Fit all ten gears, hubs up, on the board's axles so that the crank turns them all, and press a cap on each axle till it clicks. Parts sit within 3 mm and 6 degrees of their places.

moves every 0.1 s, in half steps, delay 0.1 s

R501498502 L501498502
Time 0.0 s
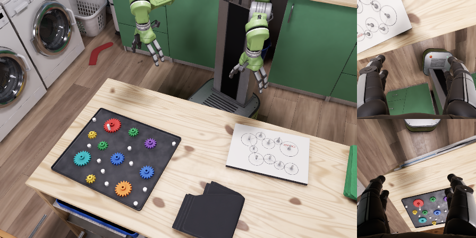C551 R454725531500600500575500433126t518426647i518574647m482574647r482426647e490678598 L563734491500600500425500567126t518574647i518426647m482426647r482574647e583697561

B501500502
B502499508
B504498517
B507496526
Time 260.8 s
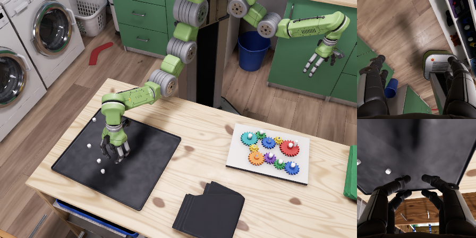C551 R419760418485597478583500445022t518481646i518519646m482519646r482481646e471730490 L662762538500600500414500450126t518574647i518426647m482426647r482574647e602726578

R423540488500518500500
R452548492498512502500
R477544496498506502500
R492532499
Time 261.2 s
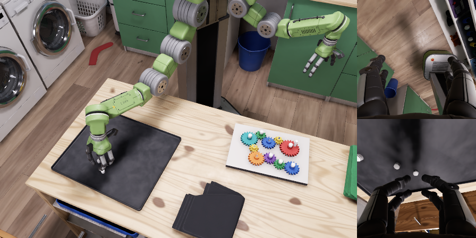C551 R405769415484597481576500435022t518481646i518519646m482519646r482481646e463725486 L662762538500600500414500450126t518574647i518426647m482426647r482574647e602726578

R500516500
hold
hold
hold
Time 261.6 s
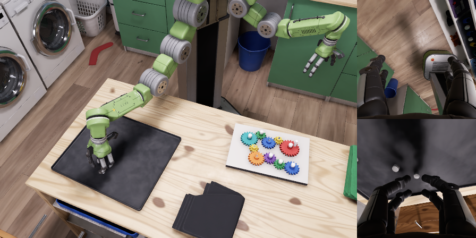C551 R404772415483597481576500435022t518481646i518519646m482519646r482481646e462725486 L662762538500600500414500450126t518574647i518426647m482426647r482574647e602726578

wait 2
R500498502
R500500500
R492512491
R485524482
R486530486500502500500
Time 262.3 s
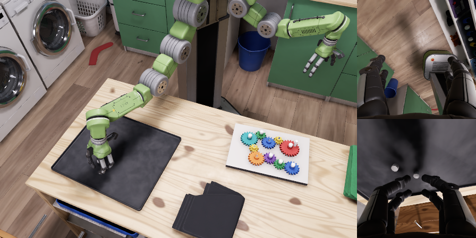C551 R404773414483597481576500435022t518481646i518519646m482519646r482481646e462725486 L662762538500600500414500450126t518574647i518426647m482426647r482574647e602726578

R491530493t501502500i500498500m500498500r500502500
R498524500t501504500i500496500m500496500r500504500
R500514502t500504500m500496500
R501506504t500504500i500496500m500496500r500504500
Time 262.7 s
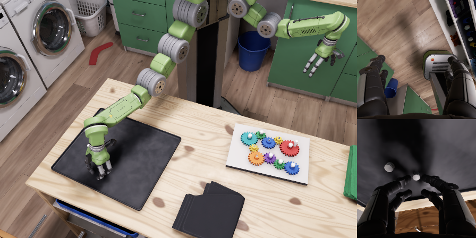C551 R401779412483597481575500434018t519483646i518517646m482517646r482483646e460722484 L662762538500600500414500450126t518574647i518426647m482426647r482574647e602726578

R500502502t500502499i500497499m500497499r500503499
hold
Rt500502499i500497499m500498499r500502499
Rt500502500
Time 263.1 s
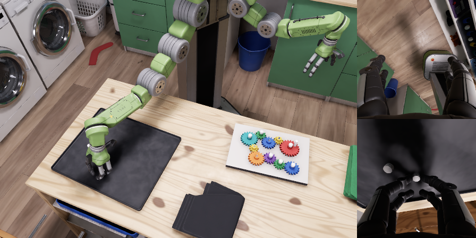C551 R401780412483597481575500434013t519485646i518515646m482513646r482487645e460723484 L662762538500600500414500450126t518574647i518426647m482426647r482574647e602726578

R501498504r500501500
R501494504
R500488502
R500480502
